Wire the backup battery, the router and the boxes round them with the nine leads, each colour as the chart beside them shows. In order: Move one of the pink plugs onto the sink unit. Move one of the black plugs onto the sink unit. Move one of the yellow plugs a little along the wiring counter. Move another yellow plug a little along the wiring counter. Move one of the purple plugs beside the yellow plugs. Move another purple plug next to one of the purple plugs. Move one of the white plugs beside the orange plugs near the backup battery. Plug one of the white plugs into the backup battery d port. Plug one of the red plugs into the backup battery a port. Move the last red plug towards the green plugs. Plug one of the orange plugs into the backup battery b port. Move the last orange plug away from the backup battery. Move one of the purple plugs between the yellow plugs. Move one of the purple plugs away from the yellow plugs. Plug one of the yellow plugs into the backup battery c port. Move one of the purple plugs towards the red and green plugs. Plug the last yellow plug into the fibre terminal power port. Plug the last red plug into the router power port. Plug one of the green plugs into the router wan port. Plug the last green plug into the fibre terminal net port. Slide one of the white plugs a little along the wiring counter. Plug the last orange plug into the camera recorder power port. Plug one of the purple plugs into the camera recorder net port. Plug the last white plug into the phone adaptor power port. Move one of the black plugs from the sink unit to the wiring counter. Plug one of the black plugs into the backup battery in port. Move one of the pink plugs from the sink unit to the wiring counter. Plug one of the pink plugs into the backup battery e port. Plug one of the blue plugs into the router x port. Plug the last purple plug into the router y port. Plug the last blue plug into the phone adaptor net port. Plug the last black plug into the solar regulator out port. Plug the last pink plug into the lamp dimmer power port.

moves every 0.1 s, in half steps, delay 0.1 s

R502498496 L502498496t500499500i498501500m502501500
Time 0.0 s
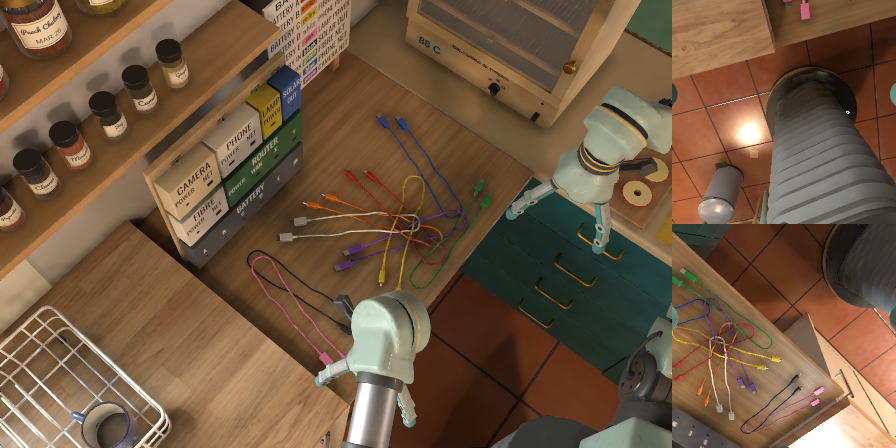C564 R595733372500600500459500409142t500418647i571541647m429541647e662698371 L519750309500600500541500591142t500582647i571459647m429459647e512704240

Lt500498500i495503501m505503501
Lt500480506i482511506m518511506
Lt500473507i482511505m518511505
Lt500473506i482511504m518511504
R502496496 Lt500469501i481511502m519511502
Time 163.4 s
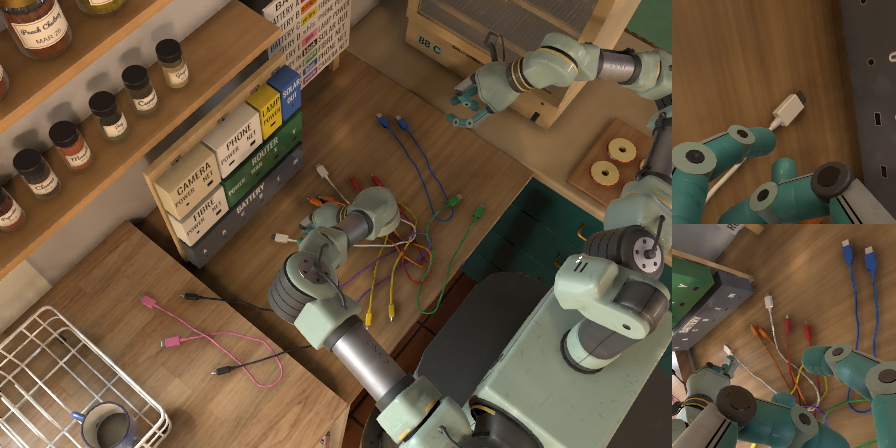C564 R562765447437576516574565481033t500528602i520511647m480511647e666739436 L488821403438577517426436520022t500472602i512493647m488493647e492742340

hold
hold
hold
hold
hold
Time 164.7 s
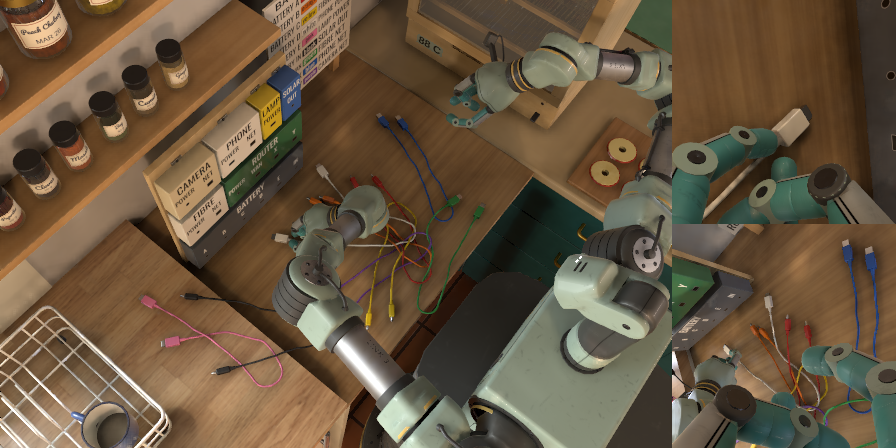C564 R562765447437576516574565481033t500528602i520511647m480511647e666739436 L482829404437577512425436515021t500472600i512493647m488493647e493750341

hold
L495502497t500500501
Lt500500502i501498501m499497501
Li502497502m499496501
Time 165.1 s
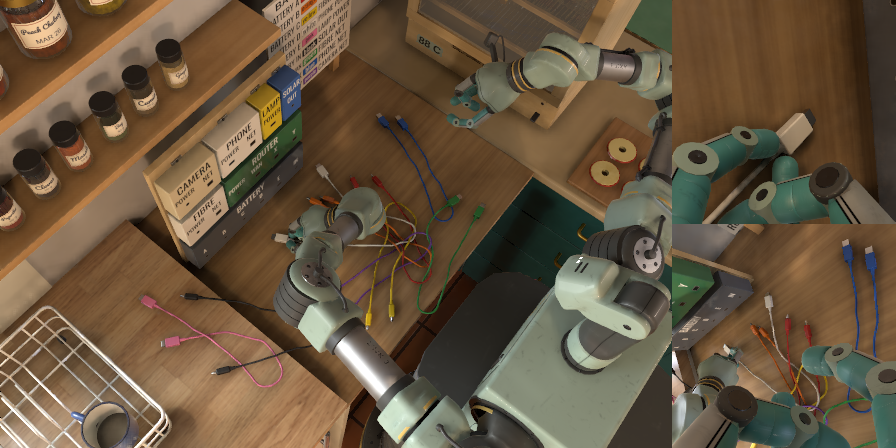C564 R562765447437576516574565481033t500528602i520511647m480511647e666739436 L481830405437577512425436515019t500472601i511494646m489495646e493751341

Li503496503m498495502
Lt500500498i504496503m497494502
Li487506494m514506493
L499502496i487506493
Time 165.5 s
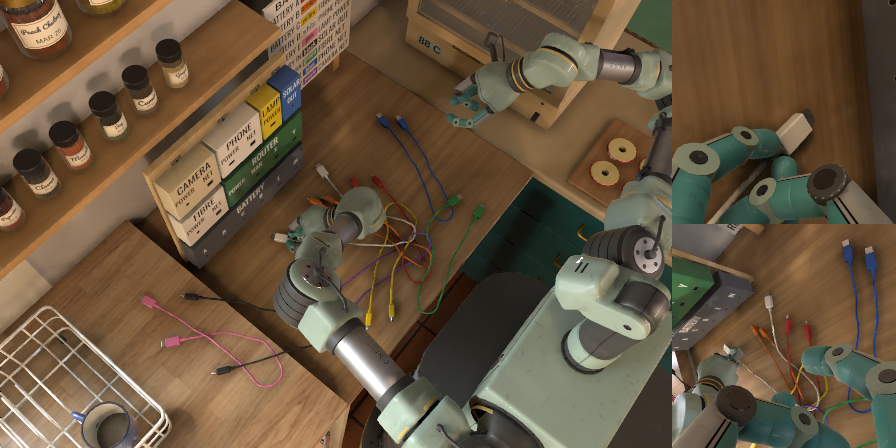C564 R562765447437576516574565481033t500528602i520511647m480511647e666739436 L481830405437577512425436515019t500472601i511494646m489494646e493751341

hold
Li490502495m510502495
Lt500500501i492499497m507500497
Li493499497
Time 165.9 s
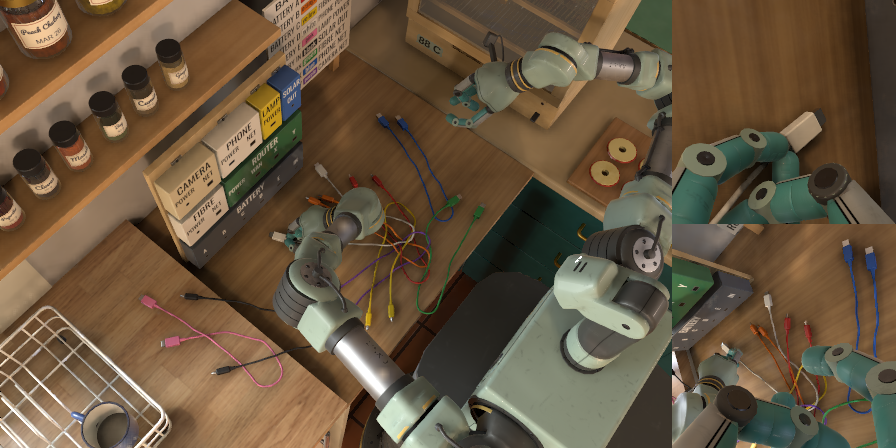C564 R562765447437576516574565481033t500528602i520511647m480511647e666739436 L481831405437577512425436515012t500472600i507498644m494498644e493751341

hold
hold
hold
hold
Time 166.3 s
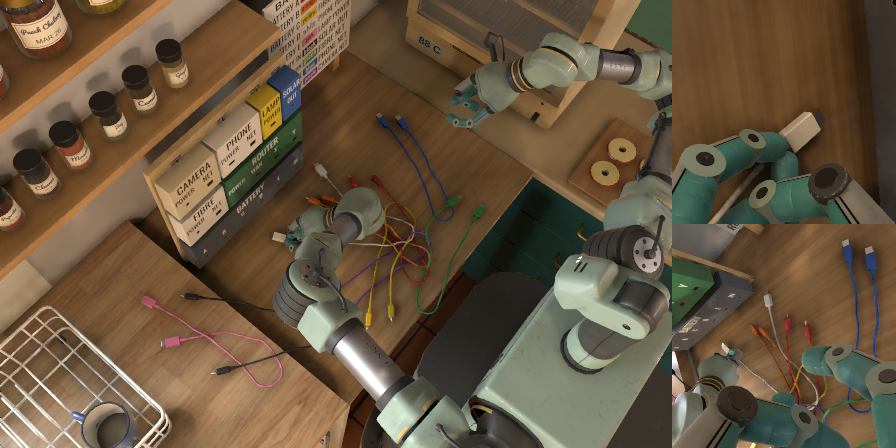C564 R562765447437576516574565481033t500528602i520511647m480511647e666739436 L481831405437577512425436515012t500472601i507497645m494497644e493751341

hold
L500490497
L499482498
L495466497500498503500
L491452495501496507500
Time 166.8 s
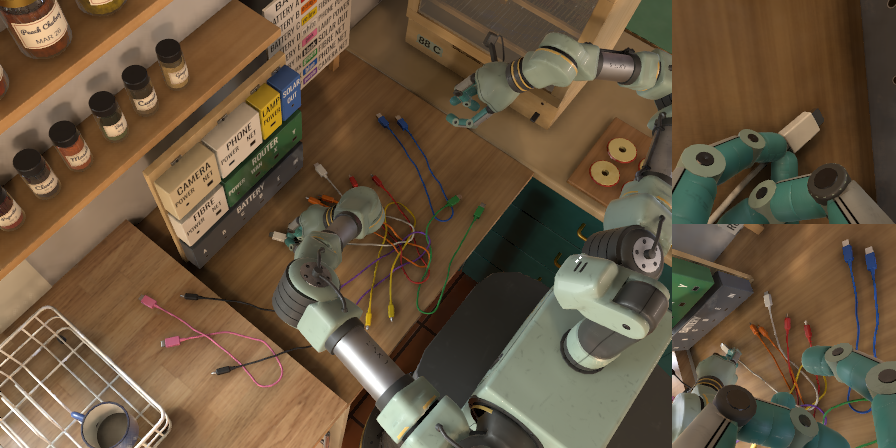C564 R562765447437576516574565481033t500528602i520511647m480511647e666739436 L480829405437577512425436515013t500472601i507497645m494497644e493750341

L484440487503492513500
L477434482504488520500
L468440480505482527500
L462448482503482531500
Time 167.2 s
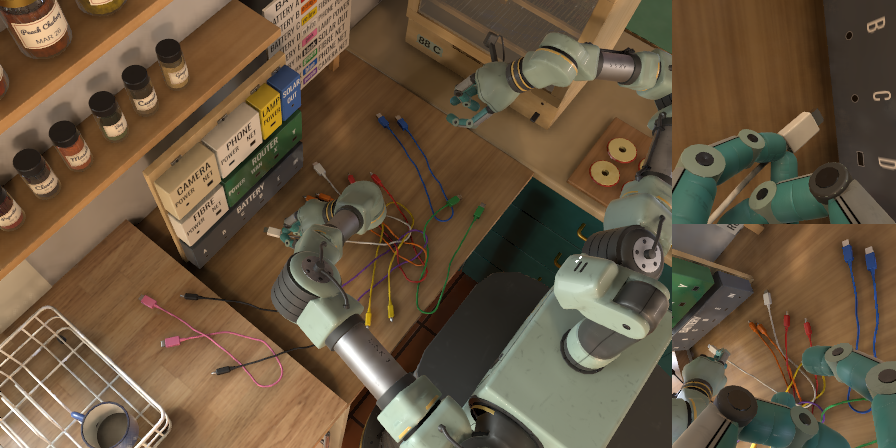C564 R562765447437576516574565481033t500528602i520511647m480511647e666739436 L477819403429570509430429510013t500472601i507497645m494497644e493743341

L467464491501492523500
L477478501499504511500
L492490509496520495500
L506498516493530485500
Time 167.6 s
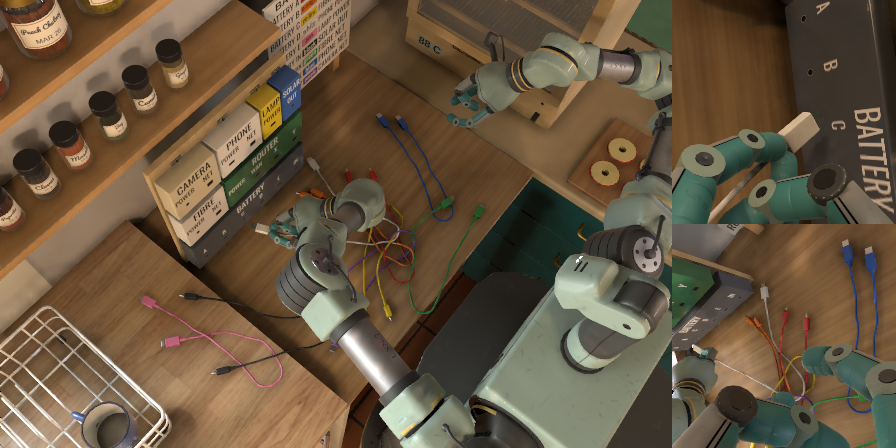C564 R562765447437576516574565481033t500528602i520511647m480511647e666739436 L473815403423564509437423509013t500472601i507497645m494497644e494740342

L514502520490538479500
L519502523488542476500
L519504523486542478500
L521504525485542476500
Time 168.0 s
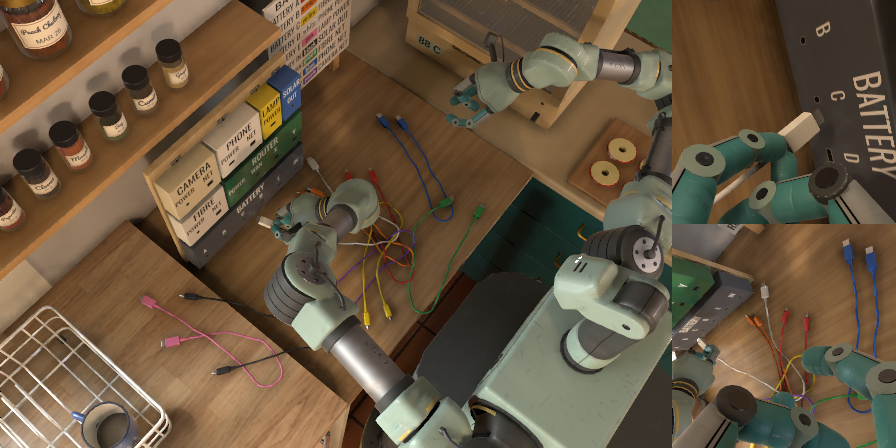C564 R562765447437576516574565481033t500528602i520511647m480511647e666739436 L475816407435573520432432528013t500472601i507497645m494497644e490740337

L519504523485540479500
L515504524486538480500
L506508523487532485500
L497510521491524489500
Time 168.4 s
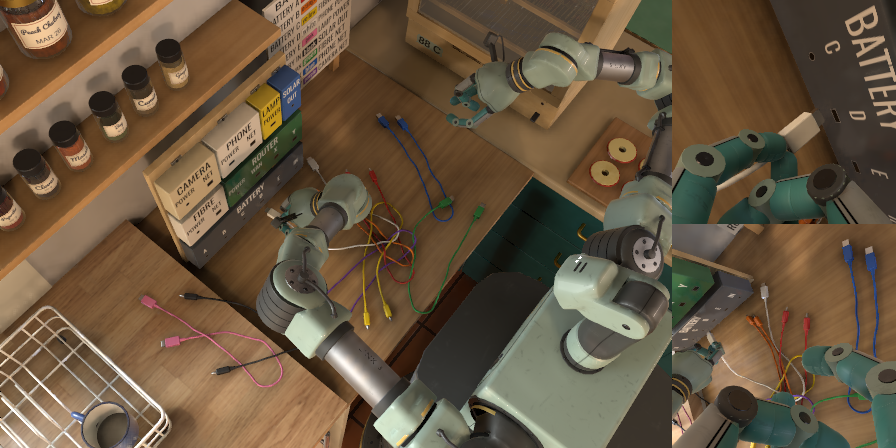C564 R562765447437576516574565481033t500528602i520511647m480511647e667739436 L478817411448581526433442547013t500472601i507497645m494497644e487741335

L489510517495514494500
L486508512
hold
hold
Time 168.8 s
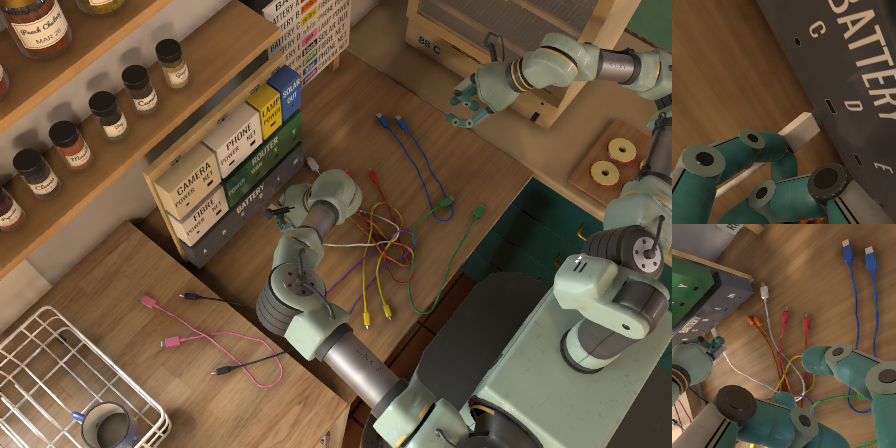C564 R562765447437576516574565481033t500528602i520511647m480511647e667739436 L476819414452583527435445553013t500472601i507497645m494497644e487743335

hold
hold
hold
L496498498503502495500
L492498499508504488500
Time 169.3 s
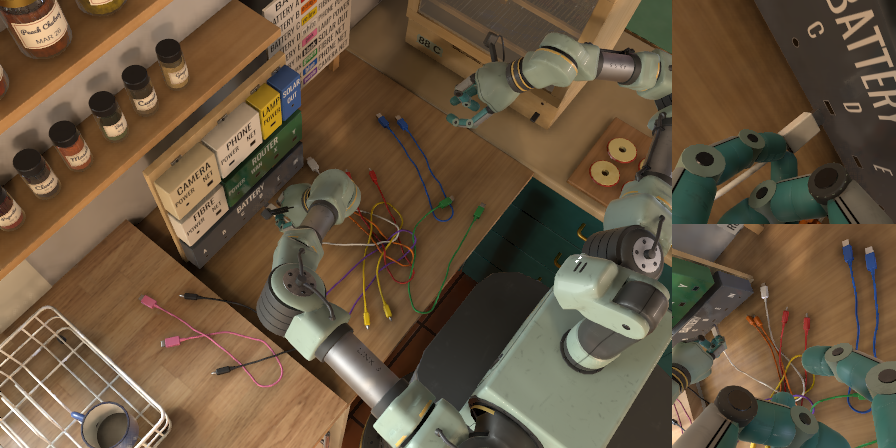C564 R562765447437576516574565481033t500528602i520511647m480511647e667739436 L476819414452583527435445553013t500472601i507497645m494497644e487744335

L488498502511506483500
L487498500513506481500
hold
hold
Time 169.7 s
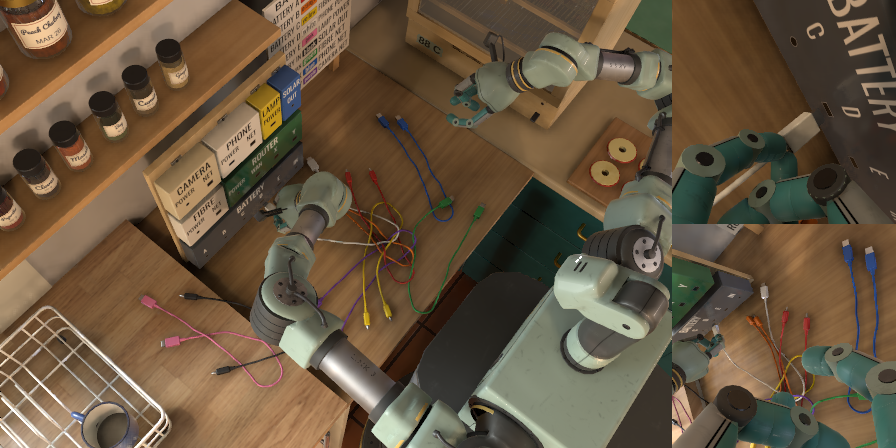C564 R562765447437576516574565481033t500528602i520511647m480511647e666739436 L475820415460586533432448552013t500472601i507497645m494497644e483746330

hold
L502498499
hold
hold
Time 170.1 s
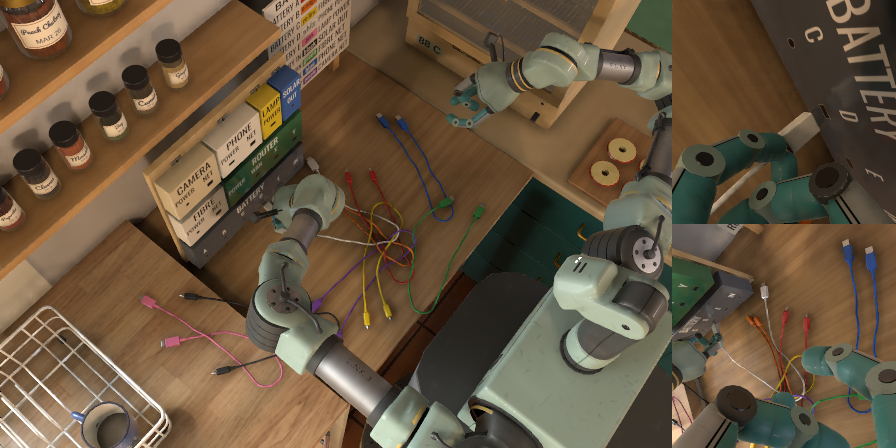C564 R562765447437576516574565481033t500528602i520511647m480511647e667739436 L474820415461586534431449551013t500472601i507497645m494497644e482746330

L497498500
L497500503
L495502507501502502500
L496504508
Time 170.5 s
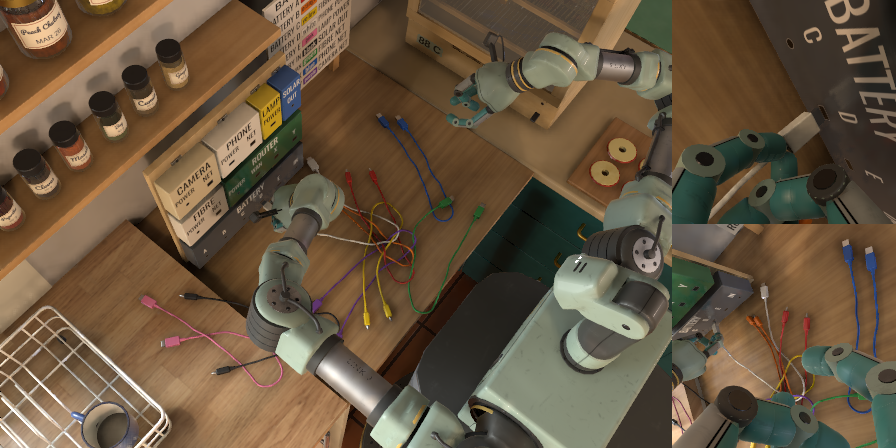C564 R562765447437576516574565481033t500528602i520511647m480511647e667739436 L474820416461586534431449551013t500472601i507497645m494497644e483747330

L495502507
L494498502
L493496501
hold
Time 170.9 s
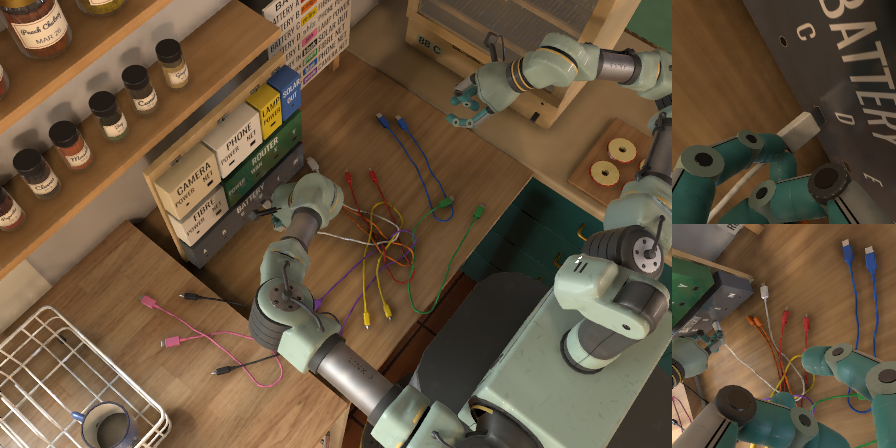C564 R562765447437576516574565481033t500528602i520511647m480511647e667739436 L473821417461586534432448552013t500472601i507495645m494495645e483748331

hold
hold
L496496498
L495494497
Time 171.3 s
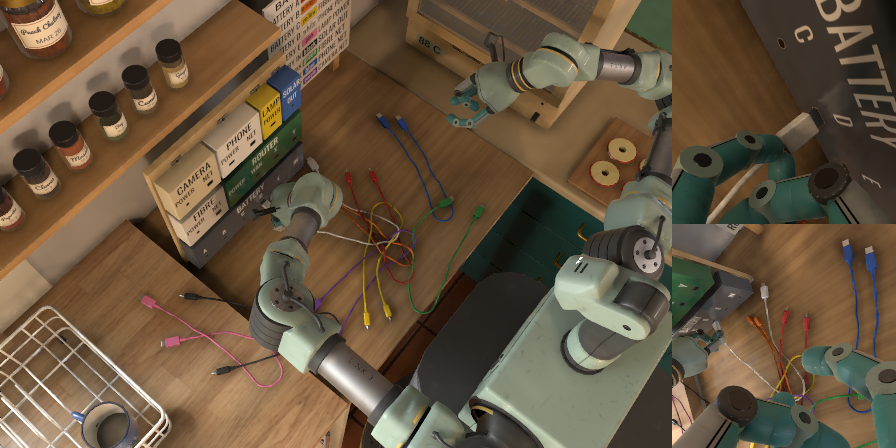C564 R562765447437576516574565481033t500528602i520511647m480511647e666739436 L473821417461586535432448552014t500472601i507495645m494495645e483748331

L493492498
L496490501
L495494504
L497496505
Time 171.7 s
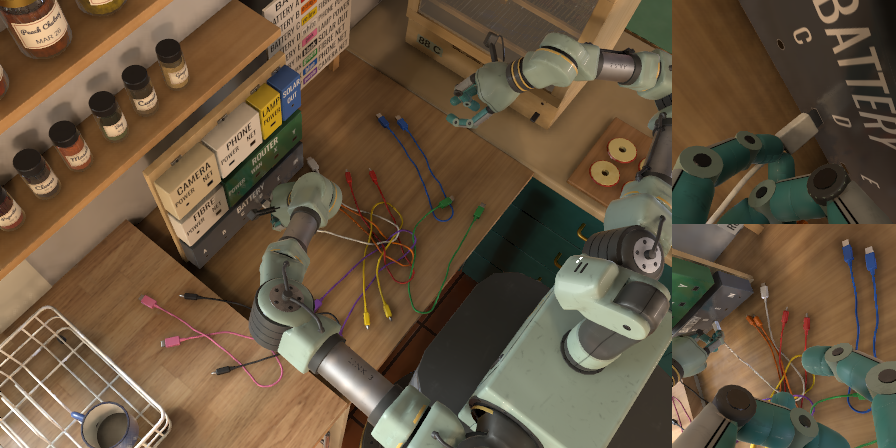C564 R562765447437576516574565481033t500528602i520511647m480511647e666739436 L473820417462586534432448552015t500472601i507494645m494494645e483748331

R500496497 L494500502
hold
Lt500500501
L493496498
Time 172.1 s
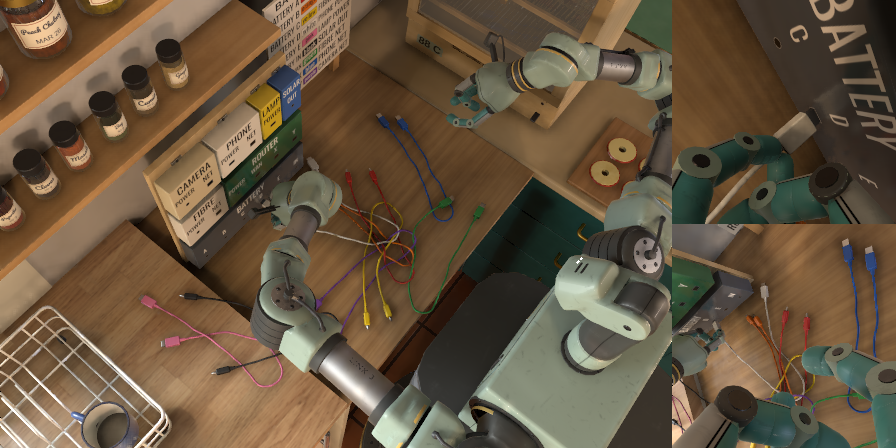C564 R562765447437576516574565481033t500528602i520511647m480511647e666739436 L473821418462586534432449552015t500472601i507493645m494494645e484748331

Lt500500501
Lt500500498
hold
hold
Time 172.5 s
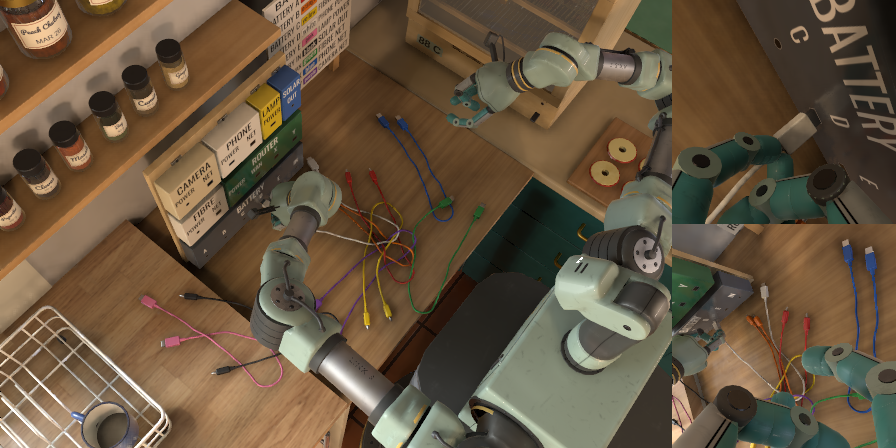C564 R562765447437576516574565481033t500528602i520511647m480511647e666739436 L473821418462586534432449552015t500472600i507493645m494493645e484748331

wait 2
L492494499
L488492502
L484488506
L479488510503500503500
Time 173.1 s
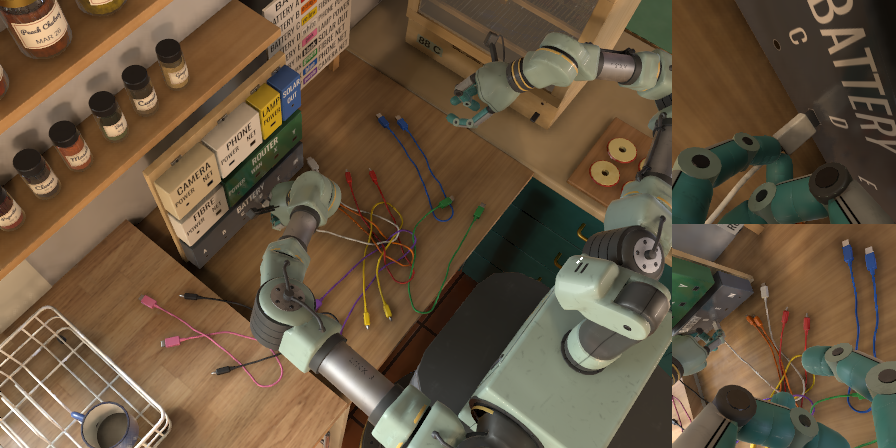C564 R562764447437576516574565481033t500528602i520511647m480511647e666739436 L472820418462586534432449552017t500472600i506492645m494492645e484748331

L476488512
L473488515504498505500
L469488516
L467488517504500505500i495508497
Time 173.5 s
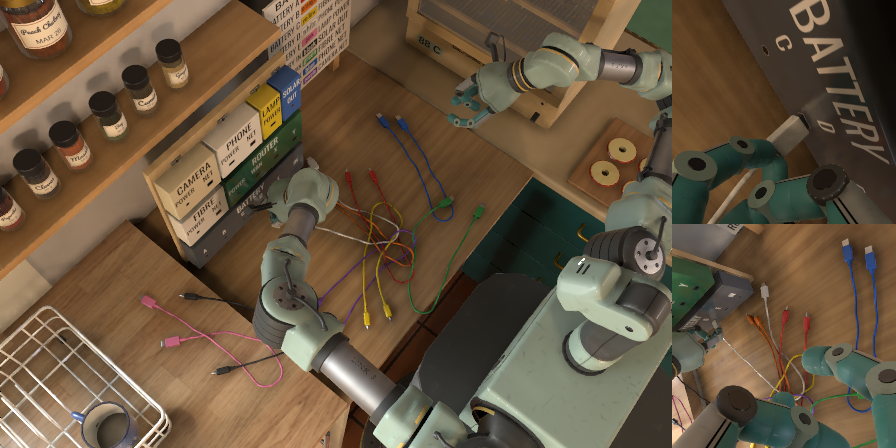C564 R562764447437576516574565481033t500528602i520511647m480511647e666739436 L471819420461586534432448552021t500472600i507487646m494488646e485748332

L469492516504500505500t500501500
L469494516m505509496
Lt500500501i494512496m505511496
L476498512
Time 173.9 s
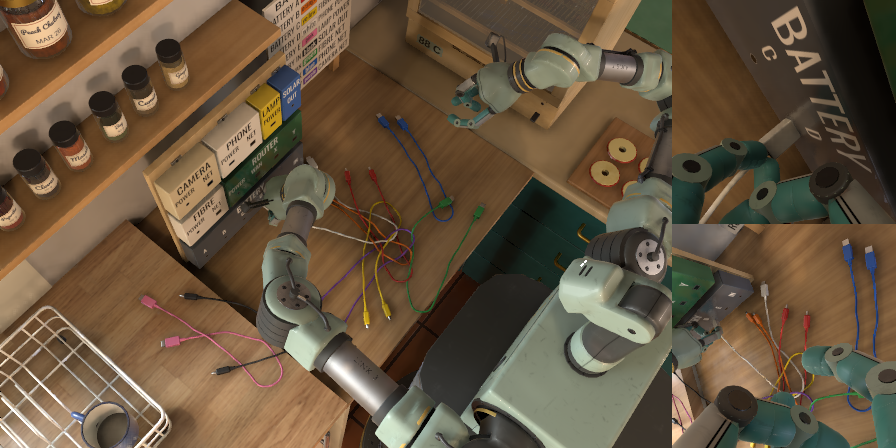C564 R562764446437576516574565481033t500528602i520511647m480511647e666739436 L469818420462586534432448552029t500472600i507481647m494481646e485748333

L485502504i496509497
L496504495
L504506489
L510508484
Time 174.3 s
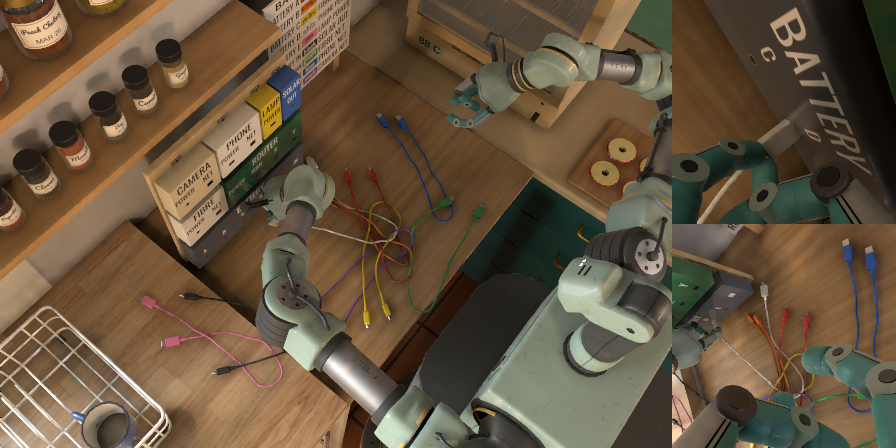C564 R562765447437576516574565481033t500528602i520511647m480511647e666739436 L470819420461585535432448552027t500472601i508483646m495484646e485748332

L508504485t500500502i495506498m504511497
Li495502498m504508497
Lm505505497
Lt500500499i497499499
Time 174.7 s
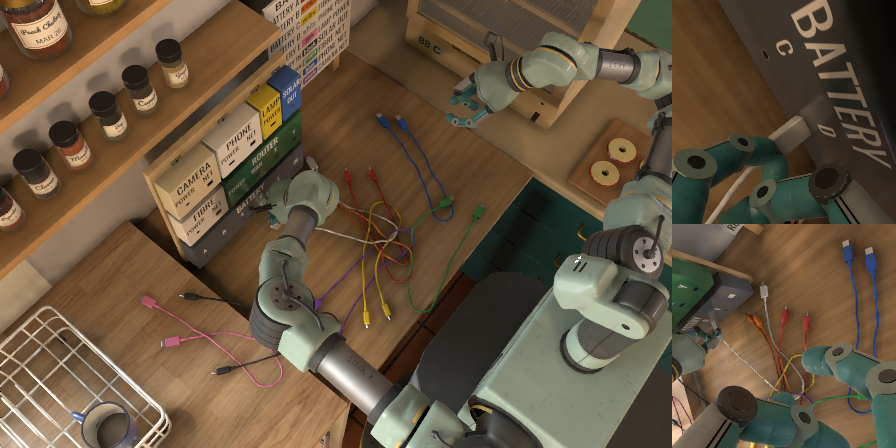C564 R562765447437576516574565481033t500528602i520511647m480511647e666739436 L471820419460584536433446551019t500472603i507489646m494490645e483748331

Lt500500498i497500499m505505497
Li497501499m505506497
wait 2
L499496496
hold
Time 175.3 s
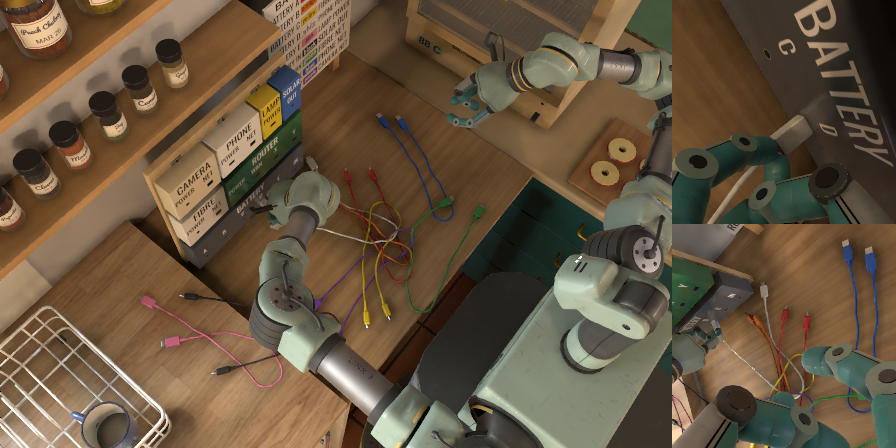C564 R562765447437576516574565481033t500528602i520511647m480511647e667739436 L471820419460584536433446551018t500472601i507491646m494491646e483748331

hold
Lt500500502i502499500m496498500
Lt500500499i504498500m493496500
Lt500501498i505497500m493496499
